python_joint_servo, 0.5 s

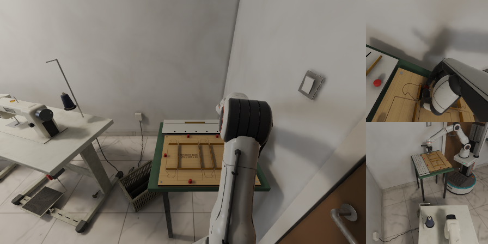R joints 35 29 93 -56 76 89, 487 -425 818, 7 8 -99, -61 -79 -10, 3, tips 24 49 155, 25 85 157, 9 62 105, -14 57 94, -30 56 85. Torso joints 390. Base. Head -23 36. Camera 22 121 1473, 75 -32 -59, -39 -92 0
arm.servo_j([0.605, 0.502, 1.615, -0.980, 1.334, 1.547])
arm.gripper.move(0.003)
arm.move_thumb(0.024, 0.049, 0.155)
arm.move_index(0.025, 0.085, 0.157)
arm.move_middle(0.009, 0.062, 0.105)
arm.move_ring(-0.014, 0.057, 0.094)
arm.move_little(-0.030, 0.056, 0.085)
torso.move(0.390)
base.move(0.000, 0.000, 0.000)
head.move(-0.400, 0.627)

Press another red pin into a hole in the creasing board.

arm.servo_j([0.604, 0.501, 1.615, -0.978, 1.335, 1.543])
arm.gripper.move(0.001)
arm.move_thumb(0.025, 0.051, 0.154)
arm.move_index(0.026, 0.081, 0.156)
arm.move_middle(0.009, 0.062, 0.106)
arm.move_ring(-0.014, 0.057, 0.093)
